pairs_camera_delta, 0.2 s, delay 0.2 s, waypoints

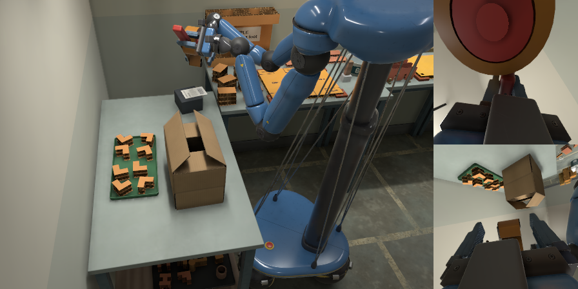R -80 -369 1549, -31 88 -36, 94 24 -23, 94. L -131 -397 1331, -96 -21 20, -22 97 -5, 26. Base. Camera 1048, 3 -75 -66

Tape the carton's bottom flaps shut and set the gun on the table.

R: position x=+1 y=+0 z=-1 rotation rx=+0.1 ry=+0.0 rz=+0.1 | L: position x=+1 y=+0 z=-1 rotation rx=+0.3 ry=+0.1 rz=-0.1 grip=-26 | base forward=-22 left=+12 turn_left=+13.7
